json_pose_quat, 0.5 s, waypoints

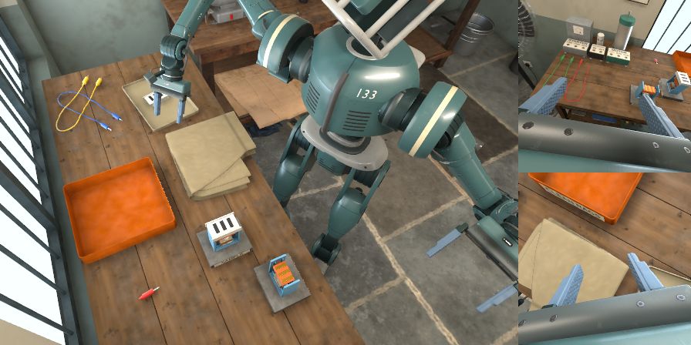R 308 -455 161, 42 11 -90, 27 -96 1, 68. L 355 406 327, 81 -33 -48, -40 -92 -5, 110. Base. Camera 773 222 964, -48 -33 -82, -61 79 4
{"right": {"position": [0.308, -0.455, 0.161], "rotation": [0.025, -0.966, -0.136, -0.220], "gripper": 0.068}, "left": {"position": [0.355, 0.406, 0.327], "rotation": [0.082, 0.840, -0.187, 0.502], "gripper": 0.110}, "base": [0.000, 0.000, 0.000]}

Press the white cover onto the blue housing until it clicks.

{"right": {"position": [0.206, -0.634, 0.141], "rotation": [-0.010, -0.975, 0.025, -0.219]}}
